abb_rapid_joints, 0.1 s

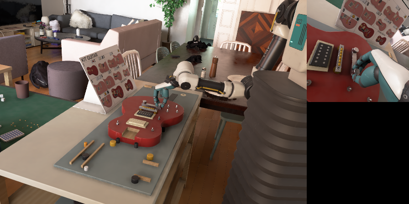R joints 7 5 91 -20 -71 46, 470 -327 78, 1 1 -100, 73 -68 0, 11, tips 15 33 124, 24 60 126, 5 60 125, -10 42 56, -22 42 51. Torso joints 444. Base. Camera 607 865 604, -8 -91 -40, -100 5 9
MoveAbsJ [7.1,4.9,91.4,-20.3,-70.9,45.8], vmax, fine, tool0;
g_MoveTo 11.4;
Set_thumb [14.5,33.4,124.2];
Set_index [23.7,59.9,125.8];
Set_middle [5.3,59.6,124.8];
Set_ring [-9.8,41.9,56.0];
Set_little [-21.9,41.6,50.6];
Set_torso [444.1];
Set_base [0.0,0.0,0.0];

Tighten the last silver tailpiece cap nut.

MoveAbsJ [14.6,-0.2,80.3,-35.6,-83.7,73.5], vmax, fine, tool0;
g_MoveTo 0.2;
Set_thumb [16.8,49.8,118.9];
Set_index [21.7,49.8,122.5];
Set_middle [5.4,52.5,121.6];
Set_ring [-9.9,42.1,55.9];
Set_little [-21.5,41.6,50.5];
Set_base [0.0,-0.1,0.0];
